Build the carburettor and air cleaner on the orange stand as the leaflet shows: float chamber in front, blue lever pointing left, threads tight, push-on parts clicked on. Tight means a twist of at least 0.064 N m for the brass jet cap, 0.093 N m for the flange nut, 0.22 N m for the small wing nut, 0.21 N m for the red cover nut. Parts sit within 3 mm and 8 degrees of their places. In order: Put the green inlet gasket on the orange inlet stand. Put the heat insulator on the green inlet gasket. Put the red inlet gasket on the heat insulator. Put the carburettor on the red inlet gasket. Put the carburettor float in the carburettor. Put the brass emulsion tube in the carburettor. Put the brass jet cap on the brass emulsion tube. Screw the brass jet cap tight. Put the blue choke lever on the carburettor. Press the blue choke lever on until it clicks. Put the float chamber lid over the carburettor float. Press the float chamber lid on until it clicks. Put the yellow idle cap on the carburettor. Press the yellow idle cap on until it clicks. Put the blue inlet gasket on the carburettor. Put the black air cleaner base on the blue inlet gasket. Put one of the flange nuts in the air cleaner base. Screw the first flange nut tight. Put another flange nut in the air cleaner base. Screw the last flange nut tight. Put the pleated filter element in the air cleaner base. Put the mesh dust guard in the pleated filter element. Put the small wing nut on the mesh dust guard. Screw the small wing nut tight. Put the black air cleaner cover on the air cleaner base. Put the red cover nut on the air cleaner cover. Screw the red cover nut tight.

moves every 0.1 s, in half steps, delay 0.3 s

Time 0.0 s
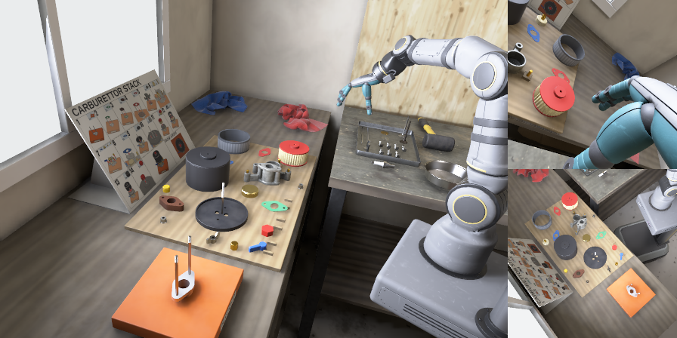C529 R591590515500600500421500562081t513490603i518589604m503590605e628538425

hold
R500494500
R500482500e500482500
R500464500e500464500
R499444501e500448500
R499434501e500442500
R499432501e500442500
R500436503e500442500
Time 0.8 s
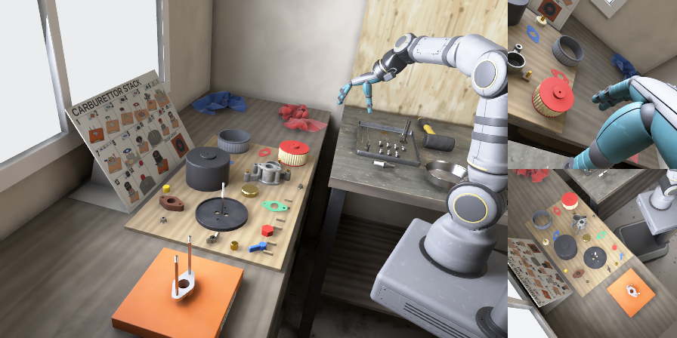C529 R591588515500600500421500562081t513490603i518589604m503590605e629536424

R500440503e500442500
R501444501e500442500
R500454500e500442500
Re500458500
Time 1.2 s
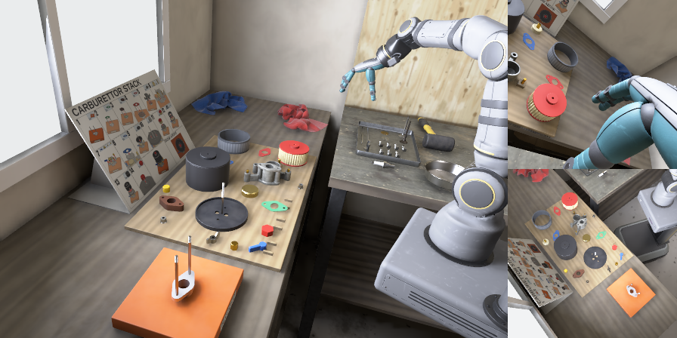C529 R591578515500600500421500562081t513490603i518589604m503590605e629527424

hold
hold
hold
hold
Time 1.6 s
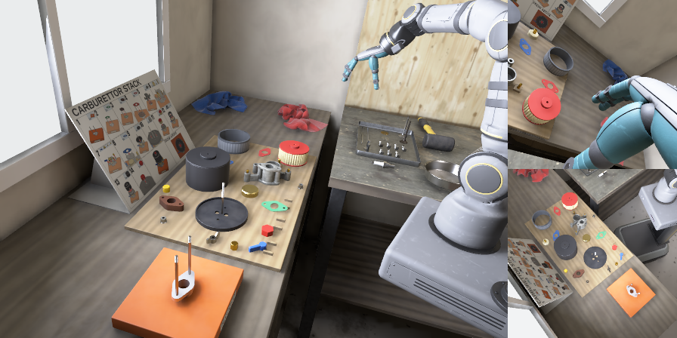C529 R591570515500600500421500562081t513490603i518589604m503590605e629518424

B503500504
B513501516
B527502534
B540503551
B549504563
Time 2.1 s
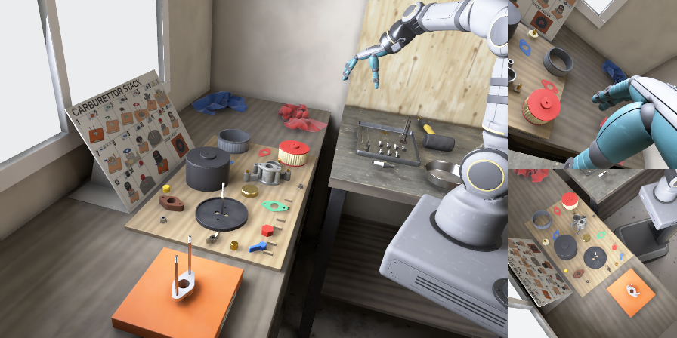C529 R591570515500600500421500562081t513490603i518589604m503590605e628517425

B554505570
B555506571
B552506566
B544504556
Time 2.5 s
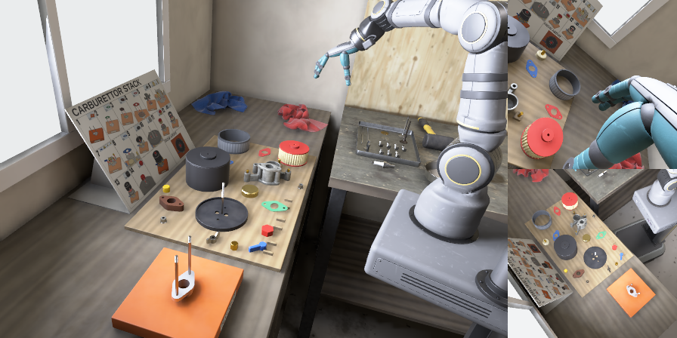C529 R565570515500600500414500551081t513490603i518589604m503590605e614517430

B531502541
B517501523
hold
hold
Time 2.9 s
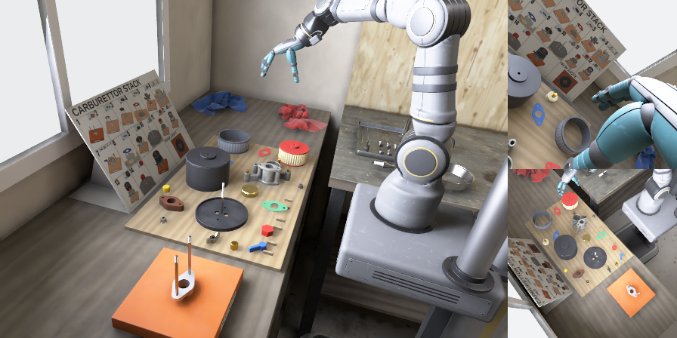C529 R527570508500600500406500534081t513490603i518589604m503590605e591517434

hold
hold
hold
hold
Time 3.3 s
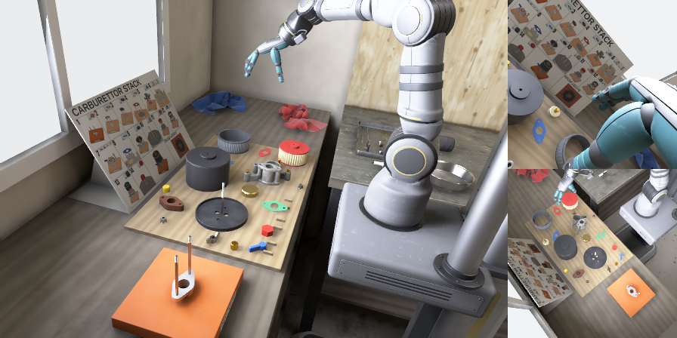C529 R520570505500600500405500531081t513490603i518589604m503590605e586517434

Ri499500500m500493500
Ri497500500m500474495
Ri496500500m501455478
Ri496500500m502457461
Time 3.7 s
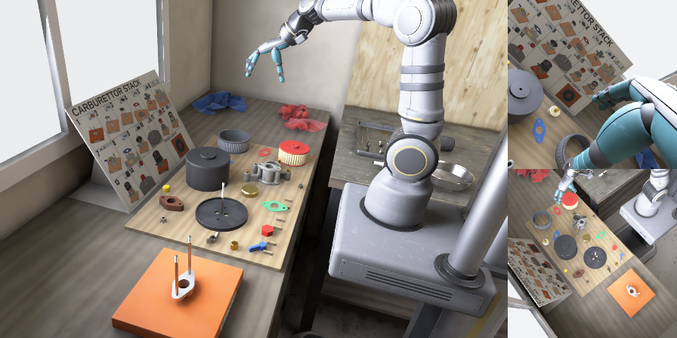C529 R520570506500600500405500531081t513490603i518589604m503590605e587517434

Rm501474464
Rm500492482
Rm501498492
hold
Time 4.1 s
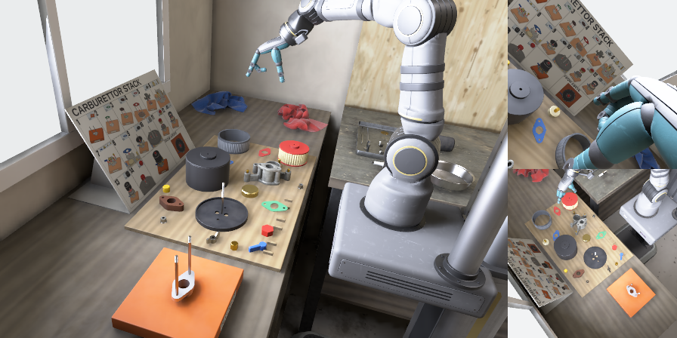C529 R520570506500600500405500531062t513490603i514588604m504541577e586517434

R499504498500498500500t500503501i500497501
R503516490499492498500t500508501i500492498m500500499
R505534479499484498500t500511497i500488493
R508554467499476496500t500511492i500488488
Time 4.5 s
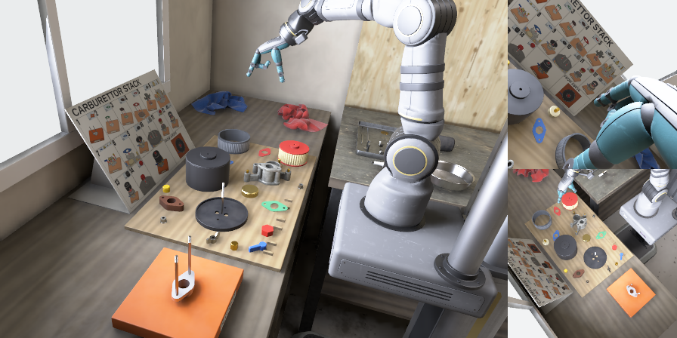C529 R520570506500600500405500531060t513490603i513588604m505537563e586517434

R511572457498468494500t500511487i500492488
R512584448499464492500t500507491i500497494
R512590444499460492500t500505494i500498497
R513594441499458492500t500503500i500496499m500500499
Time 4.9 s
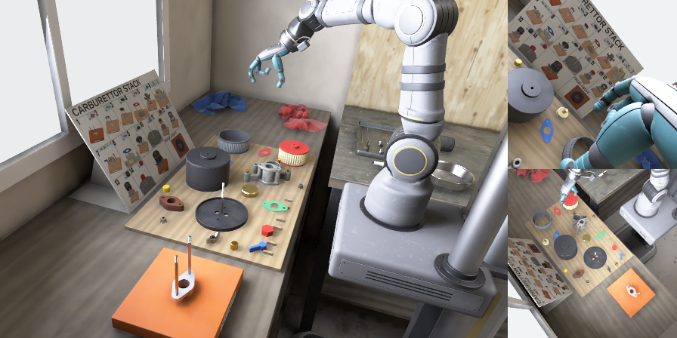C529 R521575502501600500403501522039t513503600i513572596m505537563e587517434

R515594440499456492500t500510499i501490497m500500497
R515596440499456492500t500501499i500499500m500500499
R515596438501456491500t500498498i500504500m500500501
R515596438501458491500i499506501
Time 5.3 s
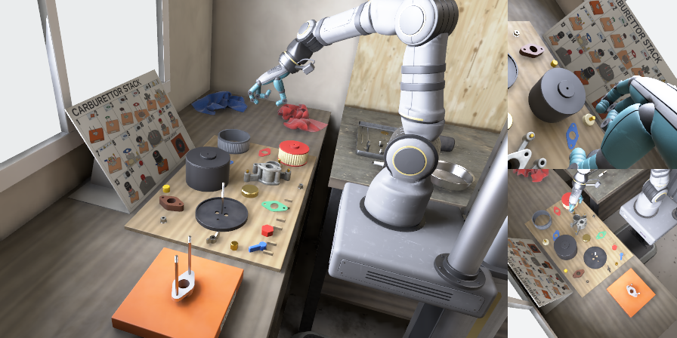C529 R523589494505600500400505502030t513509593i513568592m505537562e587517434

R515596438501458491500
R515596438502458493500
R515596438502456493500
R515596438502456493500
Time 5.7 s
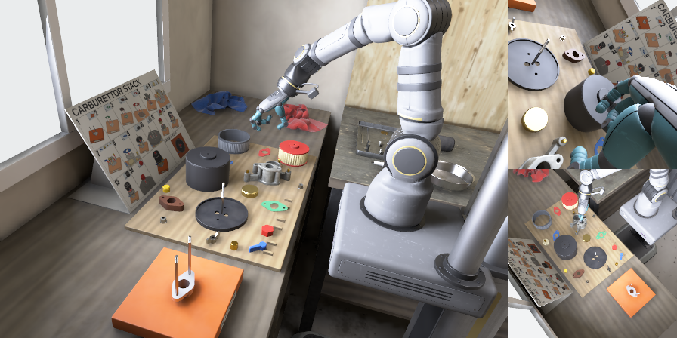C529 R526604484510600502403510478031t513510591i513569591m505537562e585518435

R515596440503456492500
R515596438503458492500
R515594440504458494500
R515590440504460494500
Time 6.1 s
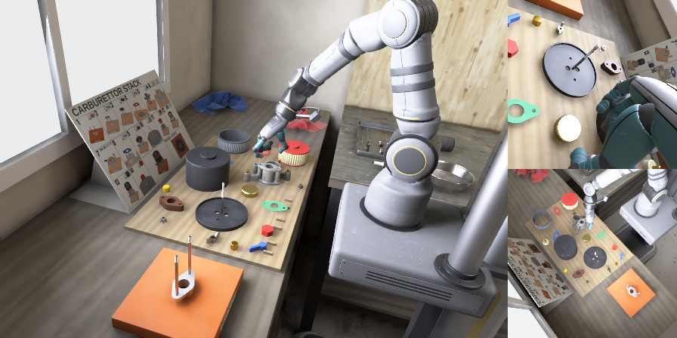C529 R528619475513599506411514457032t513509591i513569591m505537562e580519437

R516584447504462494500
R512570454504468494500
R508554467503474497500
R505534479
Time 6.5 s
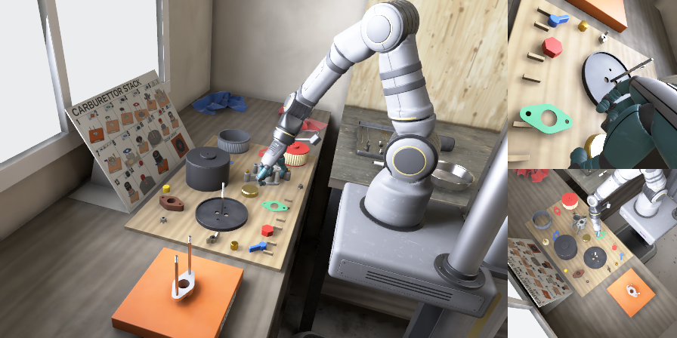C529 R530634465514598511423518438032t513509591i513569591m505537562e573522440

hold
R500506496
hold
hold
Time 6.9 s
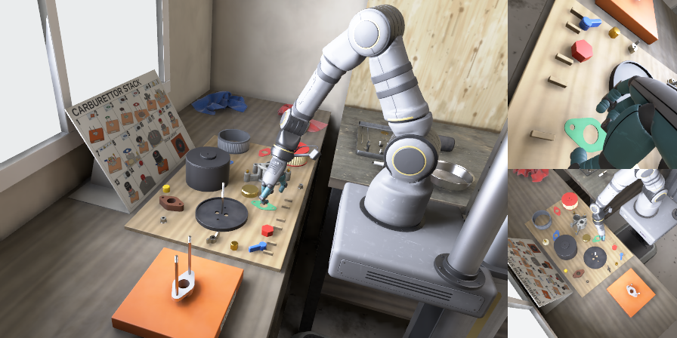C529 R532642460514598515433521429032t513509591i513569591m505537562e568525442

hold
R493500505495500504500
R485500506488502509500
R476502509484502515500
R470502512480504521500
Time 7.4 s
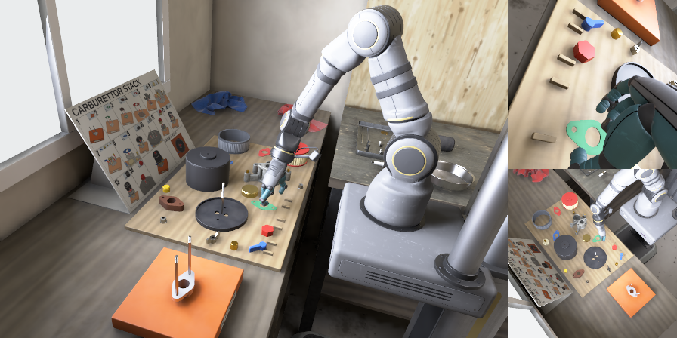C529 R532643460514598515433521429032t513509591i513569591m505537562e568525442

R470502512480504521500
R474500510481504518500
R481500507
R491500504494500507500
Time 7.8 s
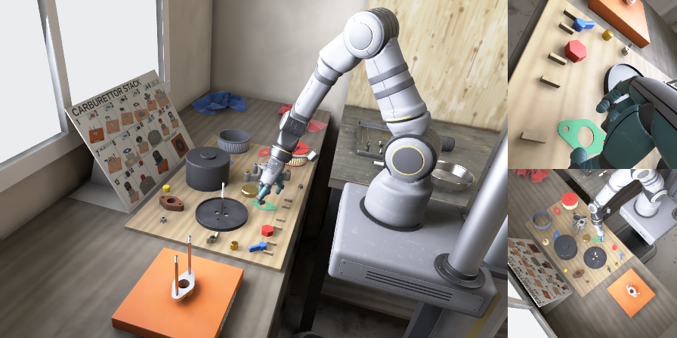C529 R529643461509599508431512428032t513509591i513569591m505537562e566527446

hold
hold
hold
hold
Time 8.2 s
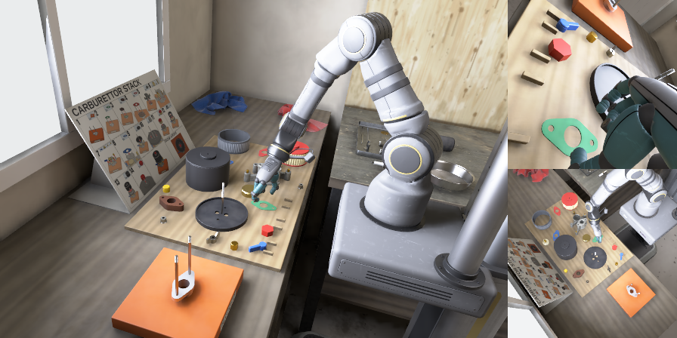C529 R525643462501600500430501429032t513509591i513569591m505537562e565530450

R500504500
R500510500
R500514500e488508503
R501516502
R499516503
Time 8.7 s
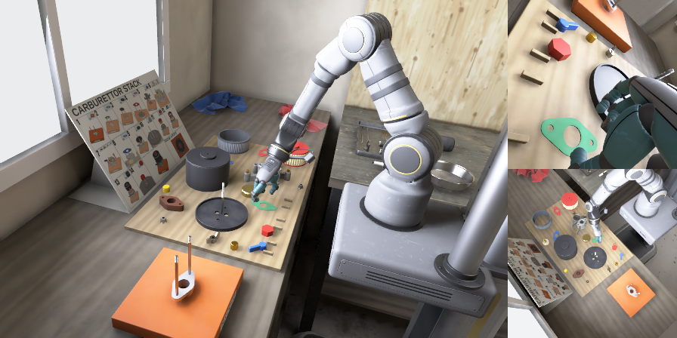C529 R525644462500600500430500429032t513509591i513569591m505537562e565530450

R498514501
R500516500
R500516500
R500516500
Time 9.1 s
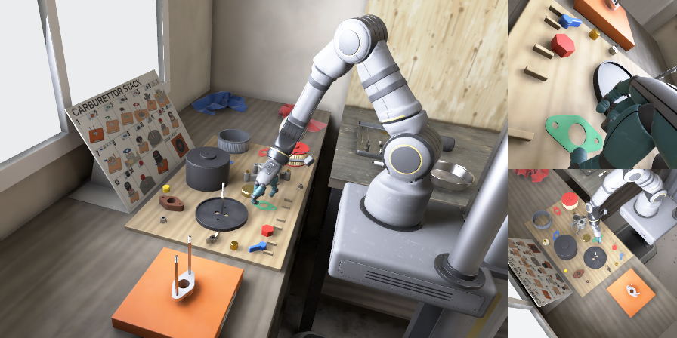C529 R525646462500600500430500429032t513509591i513569591m505537562e564531451

R499514503
R500514500
R500514500
R500512500
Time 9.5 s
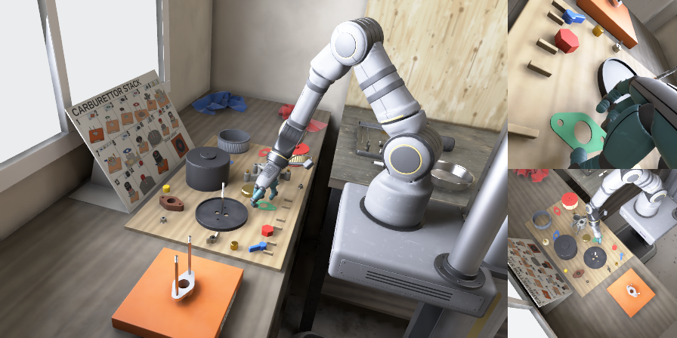C529 R525649462500600500430500429032t513509591i513569591m505537562e562533452

R500510500
R500500500
hold
Rt499500500
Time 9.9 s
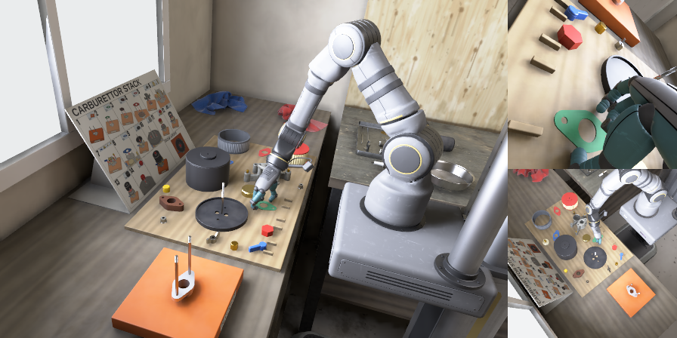C529 R525650462500600500430500429032t513509591i513569591m505537562e562534453

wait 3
Rt500503500i500496500
Rt501505500i501495500
hold
Rt501505500i501495500
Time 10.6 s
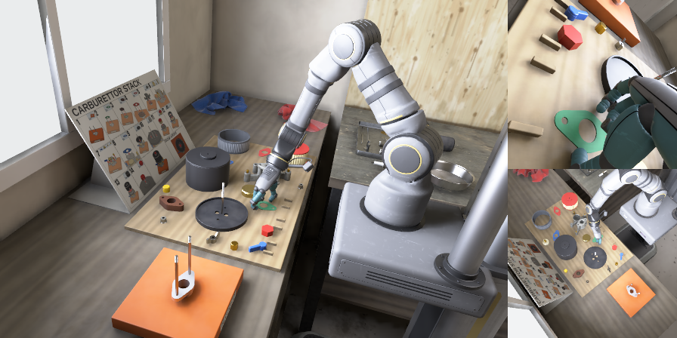C529 R525650461500600500430500429031t513509591i513569591m505537562e562534453

Ri500495500
Ri500495500
Rt500499499i500499499
R499502503t500502499i501497499m500500498
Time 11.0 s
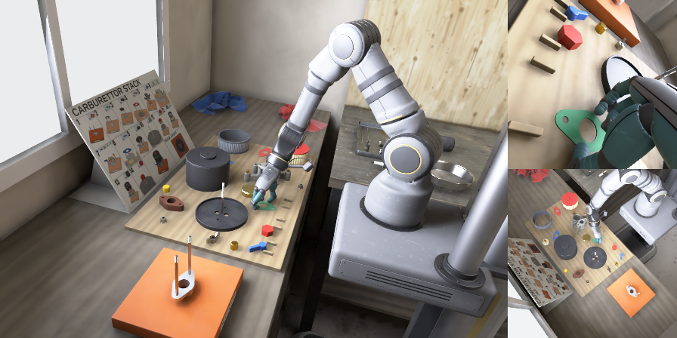C529 R525650461500600500430500429023t513515591i514564591m505537562e562534453

Ri501497499m500500497
Rt500504499i501496499
R500502500i500496499m500500497
hold
Rm500500497
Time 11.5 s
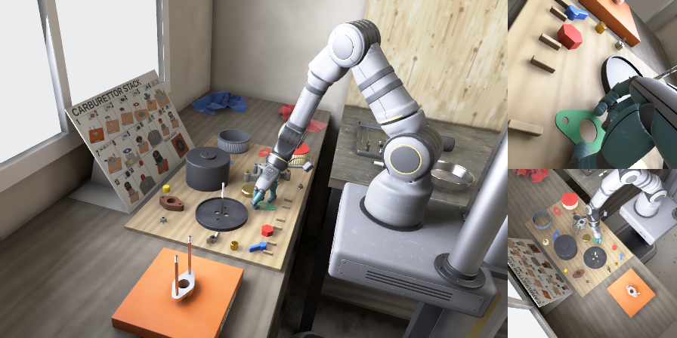C529 R525650462500600500430500429024t514514591i514563591m505537560e562534453

hold
hold
Rm500500498
R500500500
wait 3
R498482501
R497466499500502500500
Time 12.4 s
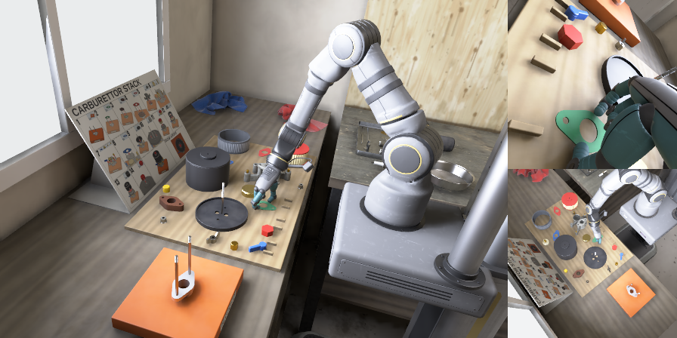C529 R525650462500600500430500429023t514514591i514563591m505537555e562534453

R490452487500508500500
R484450470500516500500
R471452447500528500500
R462452429500536500500
R453452413498544501500
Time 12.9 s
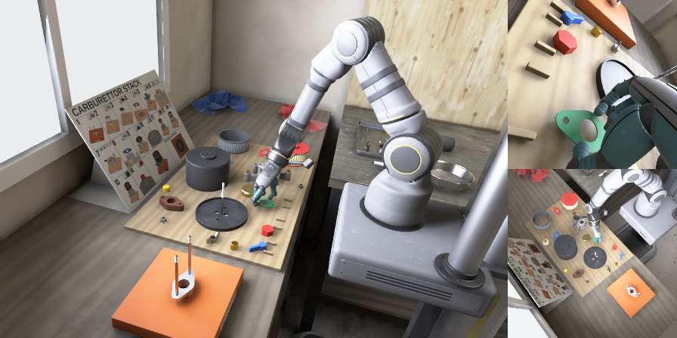C529 R525647461500600500429500429023t514514591i513563591m505537555e563531451

R449450404498548501500
R447450398498550501500
R447450396500550500500
R445450397500550500500
